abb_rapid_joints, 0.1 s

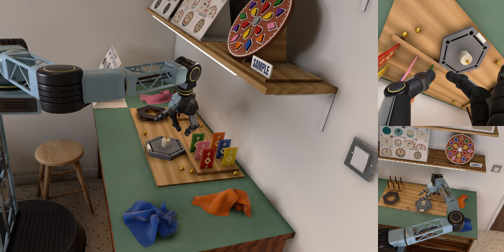R joints 69 85 90 101 100 -79 84, 723 -189 154, 10 17 -98, -62 78 7, 21, tips 0 -24 176, 30 121 161, 0 20 178, -30 121 161. Torso joints 564. Base. Camera 356 -1284 748, 30 84 -45, 95 -28 12
MoveAbsJ [68.6,84.7,90.0,101.0,100.5,-78.7,84.0], vmax, fine, tool0;
g_MoveTo 21.1;
Set_thumb [0.0,-24.0,176.1];
Set_index [30.3,120.7,160.5];
Set_middle [0.0,20.4,178.3];
Set_ring [-30.3,120.7,160.5];
Set_torso [563.8];
Set_base [0.0,0.0,0.0];

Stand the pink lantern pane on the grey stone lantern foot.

MoveAbsJ [69.1,83.9,89.5,99.8,98.8,-75.0,96.2], vmax, fine, tool0;
g_MoveTo 13.4;
Set_thumb [0.0,-23.0,176.1];
Set_index [30.3,124.7,156.6];
Set_middle [0.0,19.4,178.3];
Set_ring [-30.3,124.7,156.6];
